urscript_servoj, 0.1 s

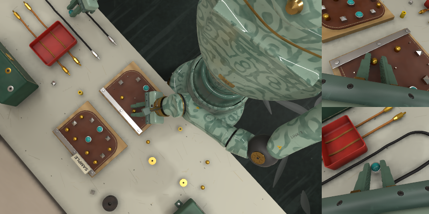R joints 21 85 -96 93 -34 -51 -5, 253 -617 31, 66 -37 -65, -48 -88 0, 21. L joints 46 -2 -100 73 9 -47 -101, 392 -182 35, 52 -57 -64, -75 -66 -1, 21. Torso joints 442. Base. Camera 404 -40 1125, -8 -7 -99, -64 77 -1
servoj([0.3611, 1.4839, -1.6669, 1.6176, -0.5897, -0.8913, -0.0881]) # right
rq_move(206) # right
servoj([0.8049, -0.0302, -1.7414, 1.2809, 0.1569, -0.8163, -1.7611]) # left
rq_move(206) # left
set_torso([0.442])
set_base([0.000, 0.000, 0.0000])

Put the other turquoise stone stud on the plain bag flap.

rq_move(255) # right
servoj([0.8220, -0.0152, -1.7337, 1.3356, 0.1952, -0.8598, -1.7671]) # left
set_base([0.000, 0.000, 0.0003])
